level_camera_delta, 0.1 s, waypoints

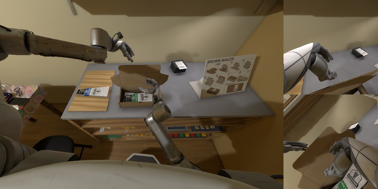R 16 479 446, -76 15 63, 63 0 77, 61, tips 12 12 134, 25 90 135, 6 90 136, -12 90 131. L -66 368 584, 58 82 2, 5 -1 -100, 45, tips 14 -20 134, 25 -81 135, 6 -82 135, -11 -82 131. Base. Head 5 53. Camera 1491, 0 80 60, 100 0 0

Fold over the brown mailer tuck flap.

R476499512500500500501t500500500i500500500m500499500r500499500 L529519501501500500499t500499500i500501500m500499500r500500500 B500500500 E501500
